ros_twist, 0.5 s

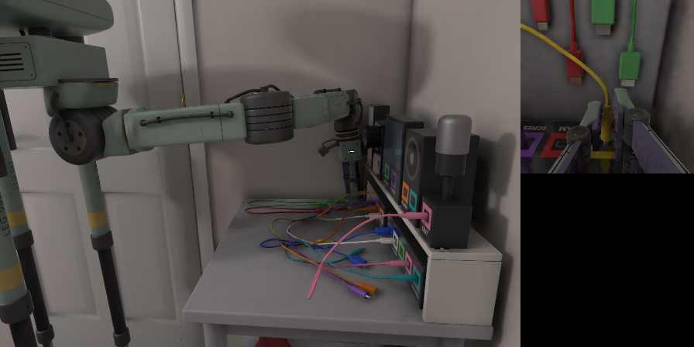R 792 314 49, 13 0 -99, -2 100 0, 9. Base. Camera 659 -620 350, -14 96 -26, 99 13 -4

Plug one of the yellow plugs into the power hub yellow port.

twist: {linear: {x: 0.021, y: 0.000, z: 0.007}, angular: {x: 0.01, y: -0.10, z: 0.00}}
gripper: {position: 0.000}
cmd_vel: {linear: {x: -0.001, y: 0.000}, angular: {z: 0.000}}
